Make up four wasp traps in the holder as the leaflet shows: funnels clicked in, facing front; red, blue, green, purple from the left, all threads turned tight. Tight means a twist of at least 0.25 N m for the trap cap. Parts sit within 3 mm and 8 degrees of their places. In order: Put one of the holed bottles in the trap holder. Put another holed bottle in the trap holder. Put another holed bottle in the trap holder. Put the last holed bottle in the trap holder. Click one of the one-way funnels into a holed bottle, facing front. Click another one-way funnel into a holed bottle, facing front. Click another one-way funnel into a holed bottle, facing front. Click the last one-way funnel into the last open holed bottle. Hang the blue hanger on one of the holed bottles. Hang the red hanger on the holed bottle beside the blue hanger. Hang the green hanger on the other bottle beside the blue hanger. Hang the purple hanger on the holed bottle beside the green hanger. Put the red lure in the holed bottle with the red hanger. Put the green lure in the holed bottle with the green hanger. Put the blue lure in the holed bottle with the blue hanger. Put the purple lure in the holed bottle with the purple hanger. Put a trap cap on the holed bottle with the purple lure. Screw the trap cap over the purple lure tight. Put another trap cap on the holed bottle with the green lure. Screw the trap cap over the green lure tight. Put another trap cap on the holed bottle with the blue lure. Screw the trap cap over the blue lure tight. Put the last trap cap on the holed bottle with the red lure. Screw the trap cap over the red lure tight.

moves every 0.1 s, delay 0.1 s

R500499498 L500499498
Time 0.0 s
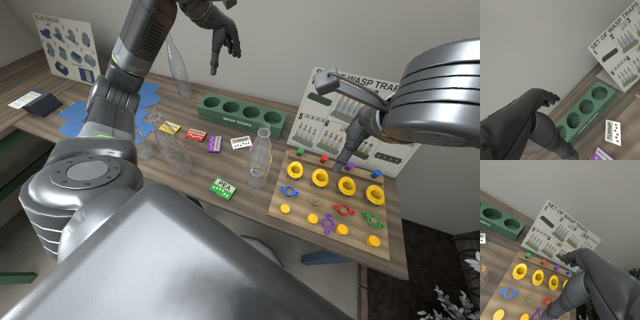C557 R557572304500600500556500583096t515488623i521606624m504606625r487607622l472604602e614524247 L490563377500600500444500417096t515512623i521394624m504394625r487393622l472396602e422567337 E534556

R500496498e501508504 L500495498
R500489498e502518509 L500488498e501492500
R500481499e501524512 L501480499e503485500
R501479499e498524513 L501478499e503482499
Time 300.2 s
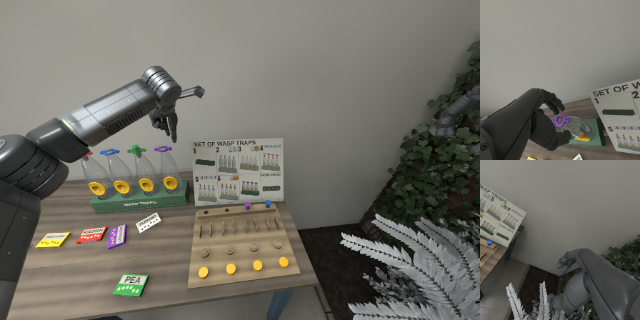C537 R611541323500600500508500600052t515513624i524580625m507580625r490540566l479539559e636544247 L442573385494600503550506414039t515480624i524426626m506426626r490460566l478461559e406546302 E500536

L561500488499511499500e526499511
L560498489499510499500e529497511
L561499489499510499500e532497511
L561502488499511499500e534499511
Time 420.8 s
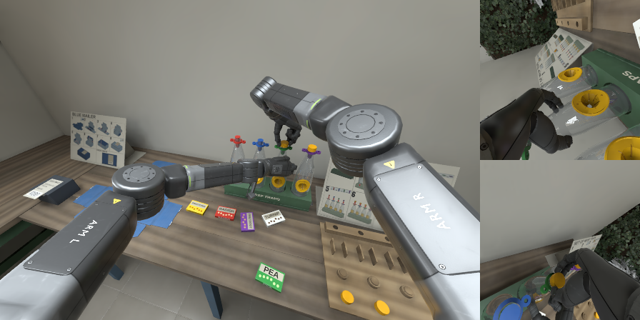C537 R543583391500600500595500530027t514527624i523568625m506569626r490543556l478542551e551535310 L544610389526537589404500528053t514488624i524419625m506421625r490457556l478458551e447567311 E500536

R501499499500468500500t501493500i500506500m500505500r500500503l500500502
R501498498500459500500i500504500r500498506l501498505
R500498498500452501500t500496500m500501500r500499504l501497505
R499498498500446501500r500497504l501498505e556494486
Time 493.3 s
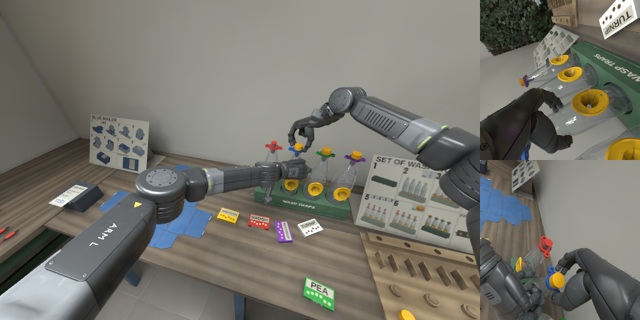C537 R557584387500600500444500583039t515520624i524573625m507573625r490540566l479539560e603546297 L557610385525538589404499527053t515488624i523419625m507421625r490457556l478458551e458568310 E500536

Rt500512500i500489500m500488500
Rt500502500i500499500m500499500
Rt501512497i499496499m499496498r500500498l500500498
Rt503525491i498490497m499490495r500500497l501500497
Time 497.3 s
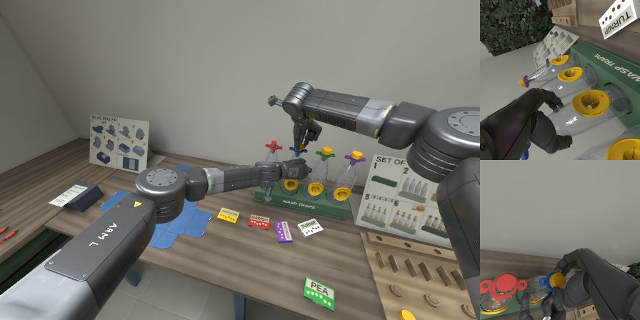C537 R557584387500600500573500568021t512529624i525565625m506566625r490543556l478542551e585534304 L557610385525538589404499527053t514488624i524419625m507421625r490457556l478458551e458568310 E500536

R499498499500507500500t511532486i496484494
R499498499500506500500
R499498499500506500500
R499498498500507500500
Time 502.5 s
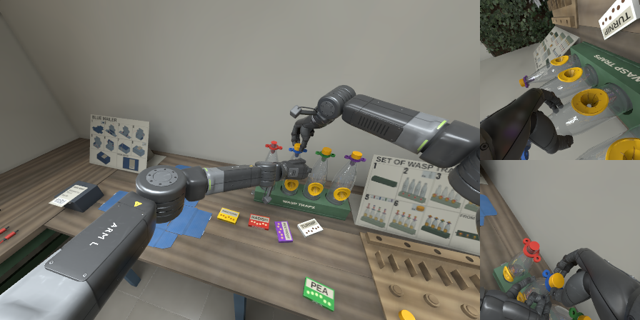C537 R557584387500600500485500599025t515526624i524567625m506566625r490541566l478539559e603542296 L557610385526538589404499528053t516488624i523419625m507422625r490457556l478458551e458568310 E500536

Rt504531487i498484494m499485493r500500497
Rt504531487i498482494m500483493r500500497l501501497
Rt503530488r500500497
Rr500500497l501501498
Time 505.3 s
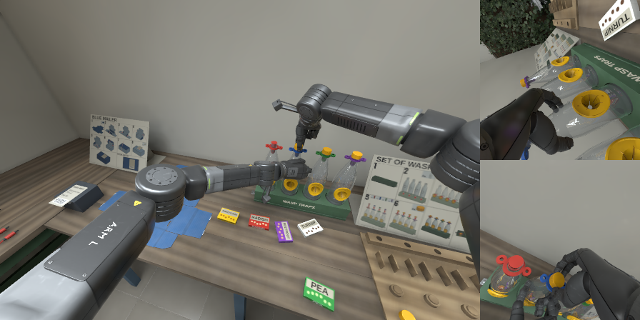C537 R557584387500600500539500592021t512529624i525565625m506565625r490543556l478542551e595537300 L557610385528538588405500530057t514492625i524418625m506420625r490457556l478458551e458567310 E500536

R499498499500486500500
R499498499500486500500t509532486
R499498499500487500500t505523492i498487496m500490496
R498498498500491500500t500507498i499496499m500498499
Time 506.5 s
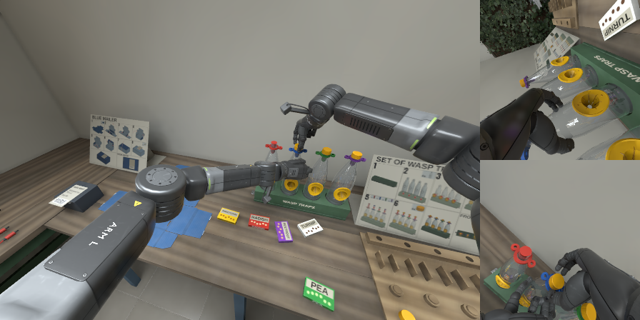C537 R557584387500600500511500599044t518517624i524576625m505575626r490542559l478540553e600540298 L557610385526538589404499529064t515495625i523415626m506417626r490457556l478458551e458567311 E500536

Rt498500500 L498497497t500502500i500495500m500494500r500503505l501502506
Rr500500503l500500503 L496494492500499500500t500504500i500493500m500493500r500501506l500501504
Rr500500502 L494490487501498500500t500503500m500494500l500500502
Rr500500502l500500502 L492488482501498499500i500497500r500500502l500500502
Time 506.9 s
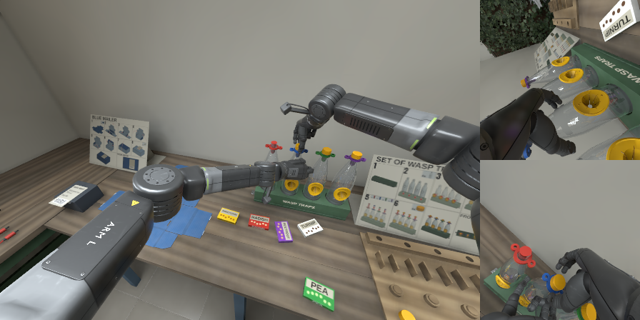C537 R557584387500600500511500599048t515515624i524578625m506578625r490541564l478539558e600540298 L557609383526538589404499528081t515501625i523404626m506406626r490460562l478460556e457567311 E500536

L491487480501498499500m500498499r500500502e480509501
Rr500500501l501500501 L491487478r500500502e482507501
L493487478r500500502l501500501e484504500
L494489482l501500501
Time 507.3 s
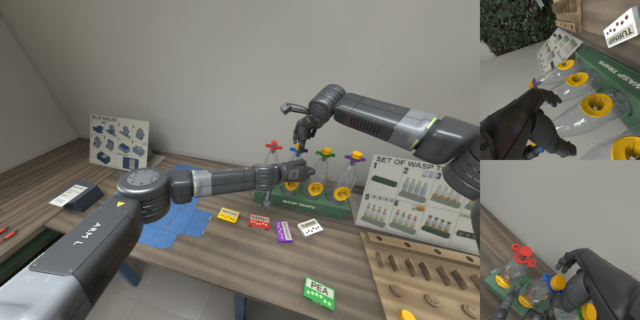C537 R557584387500600500511500599048t515515624i524578625m506578625r490541565l479539559e600540298 L554605376524537590403500526086t515504625i523403626m506403625r490460565l478460558e449570311 E500536

L496492487r500500501
Ll500501501
hold
L498498499
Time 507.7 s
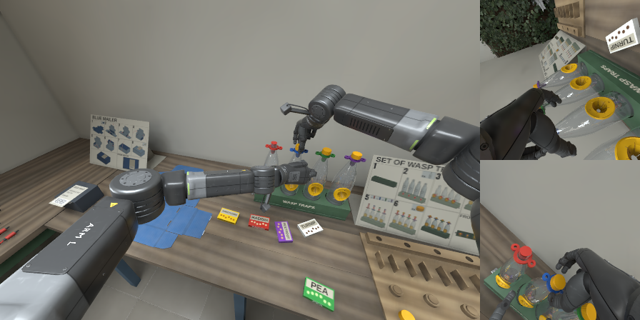C537 R557584387500600500511500599048t515515624i524578625m506578625r490541566l479539559e600540298 L553603372524537590403500526086t515504625i523403626m506403625r490460566l478461559e445570311 E500536

hold
hold
L499499499
hold
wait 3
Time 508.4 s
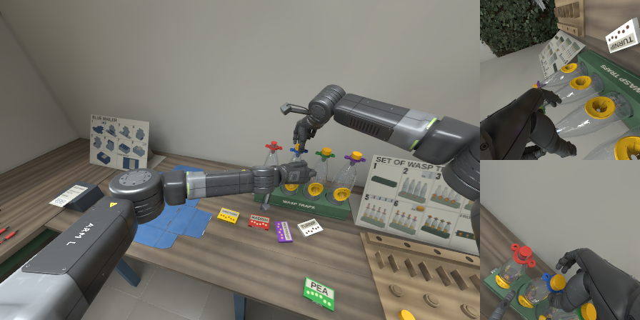C537 R557584387500600500511500599048t515515624i524578625m506578625r490541566l479539559e600540298 L553603372524537590403500526086t515504625i523403626m506403625r490460566l478461560e445570311 E500536

R501499497t500503500i500497500m500497500
R502499496500500499500i499499500m500499500
Rt500508499i499496500m500497500r500500499l500500499
Rt500503500i500497500m500497500r500499501l500500501
Rt500505500i500497500r500499500l500500499
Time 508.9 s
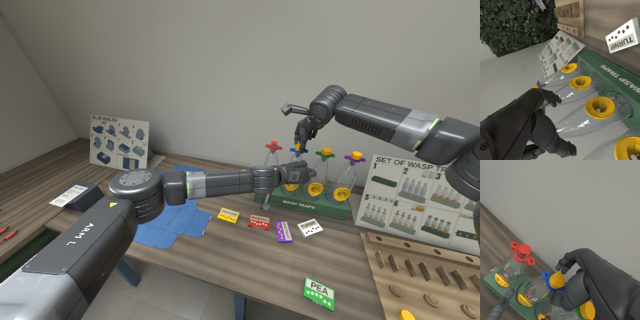C537 R558584387500600500511500599040t515521624i523575625m506576625r490541565l479539559e601540297 L553603372524537590403500526086t515504625i523403626m506403625r490460566l478461560e445570311 E500536

Rt499500500r500500501l500500501
Rt499505500i500494500m500494500
Rt500510500i500488500m500489500
Rm500489500
Rt501504499i500498499m500499499r500500499l500500499
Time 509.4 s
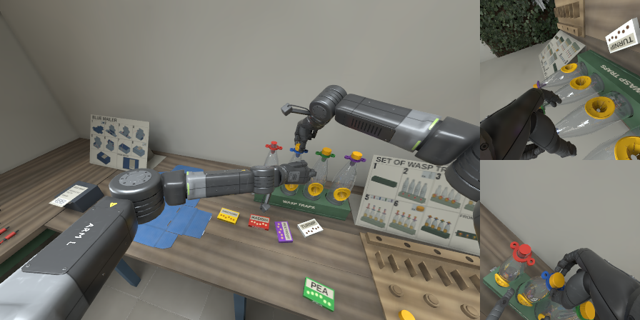C537 R558584387500600500511500599027t515526624i524568626m506568625r490540566l479539560e601540297 L553603372524537590403500526086t515504625i523403626m506403625r490460566l478461560e445570311 E500536

Rt501511496i499497498m500499498r500500497l501500497
Rt502517494i499495497m500496497
Rt501515496i499493498r500500497l501501497
Ri499491498m500492498r500500497l501500497
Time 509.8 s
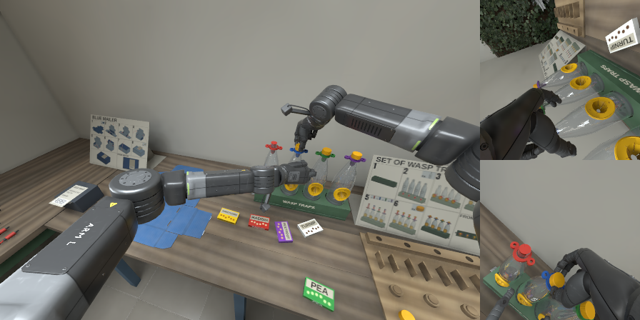C537 R558584387500600500511500599024t515529623i524568625m506568625r490540564l479539558e601540297 L553603372524537590403500526086t515504625i523403626m506403625r490460566l478461560e445570311 E500536

Rr500500497l500500498
Rr500500497l500500498
R500499499t501515496r500500497l500500498
R500500499
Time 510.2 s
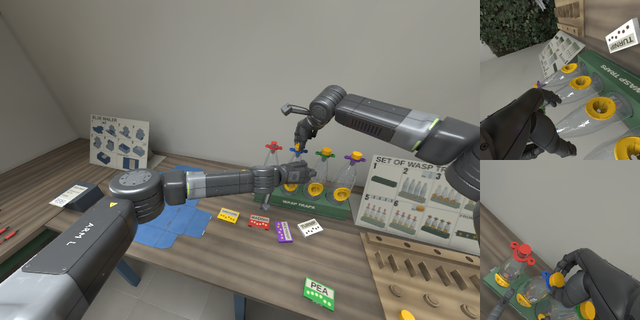C537 R558584387500600500511500599024t515528624i524567625m506566625r490540560l479540555e601540297 L553603372524537590403500526086t515504625i523403626m506403625r490460566l478461560e445570311 E500536

Rr500501498l500501498
R497500499
R494500500499500498500
R493499500499502498500r499501499l500501499
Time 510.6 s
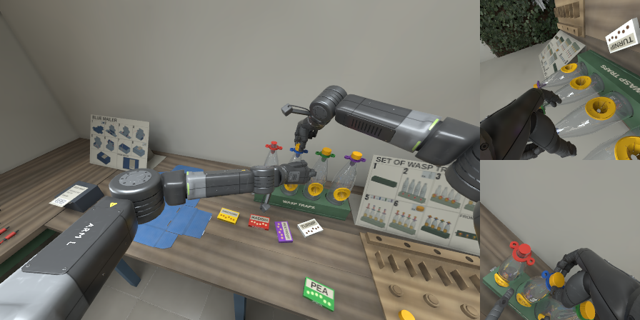C537 R558585387500600500511500599024t515528624i524567625m506566625r490541558l479540552e601540297 L553603372524537590403500526086t515504625i523403626m506403625r490460566l478461560e445570311 E500536

R494499499500505498500
R497499498500506499500e495494501
Rr500501499
R503499497500502501500
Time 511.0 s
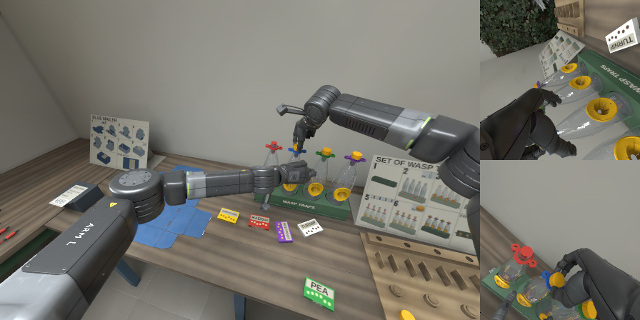C537 R556585387502600499516500599024t515528624i524567625m506566625r490542557l478541551e599539299 L553603372524537590403500526086t515504625i523403626m506403625r490460566l478461560e445570311 E500536

R508499496501500503500
R510499495501500504500
R507499496501500503500
hold
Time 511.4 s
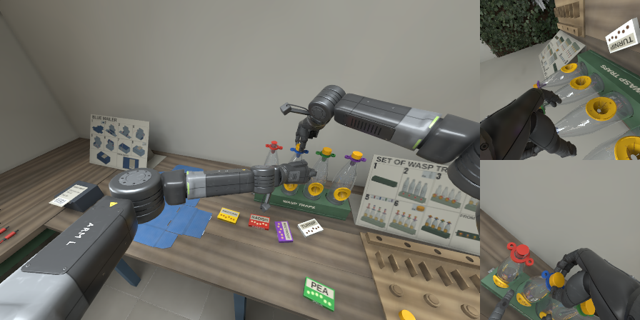C537 R559584386499600500517500599024t515528624i524567625m506566625r490542556l478541551e602539297 L553603372524537590403500526086t515504625i523403626m506403625r490460566l478461560e445570311 E500536

R498499499500499500500
hold
hold
R498500499
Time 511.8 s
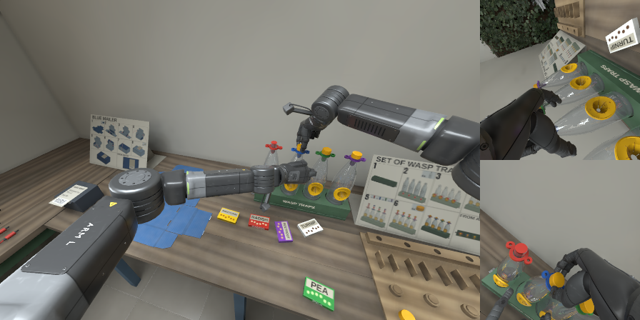C537 R559584386498600500516500599023t515528624i524567625m506566625r490542556l478541551e602539296 L553603372524537590403500526086t515504625i523403626m506403625r490460566l478461560e445570311 E500536

R495500500500500498500
R494500500
R495499500
Rt501508498i499496499m500497499
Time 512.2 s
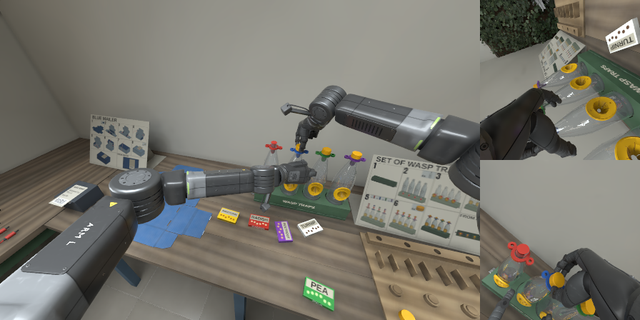C537 R558584386500600500516500599023t515528624i524567625m506566625r490542556l478541551e601539297 L553603372524537590403500526086t515504625i523403626m506403625r490460566l478461560e445570311 E500536

R499499499t500501500i500499500m500499500
Rt500499500i500501500m500501500
Rt500499500i500502500m500502500
Rt500498500i500503500m500503500
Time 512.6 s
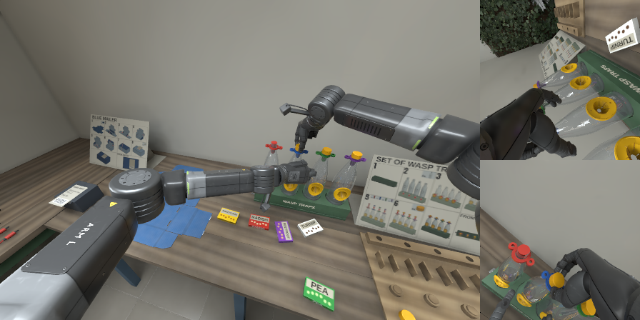C537 R558584386500600500516500599026t515526624i524567625m506567625r490542556l478541551e601539297 L553603372524537590403500526086t515504625i523403626m506403625r490460566l478461560e445570311 E500536

Rt500498500i500503500m500503500
Rt500491500i500508500m500508500r500499502l500499501
Rr500498506l501498505
hold
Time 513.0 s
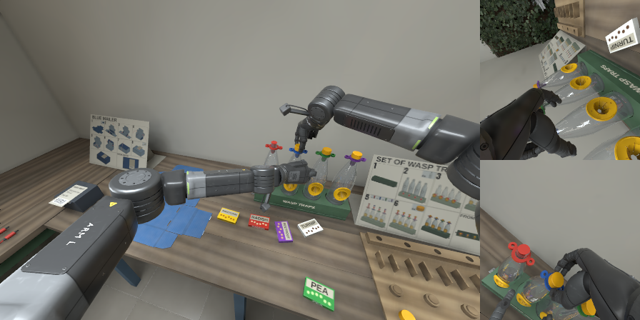C537 R558585386500600500516500599034t515523624i524572625m506572625r490542557l478541551e601539297 L553603372524537590403500526086t515504625i523403626m506403625r490460566l478461560e445570311 E500536

Rl500499503
Rr500500502l500500502
Ri499500500r500500502
Rr500500502l500500502
Rr500500502
Rr500500502l500500502
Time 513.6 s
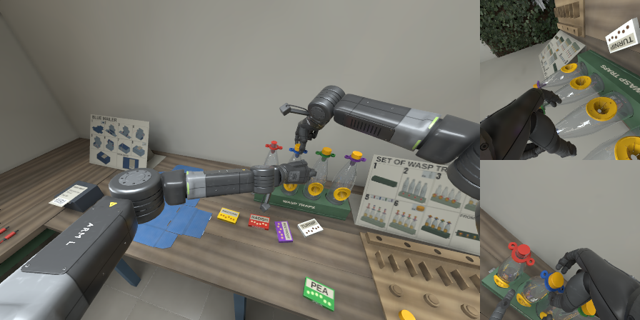C537 R558585386500600500516500599045t515517624i523577625m506577625r490540564l478539558e601539297 L553603372524537590403500526086t515504625i523403626m506403625r490460566l478461560e445570311 E500536

hold
Rl501500501
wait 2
R497498498t500501500
R496497498t500506500i500497500m500498500
Rt500502500i500498500
Rt500503500
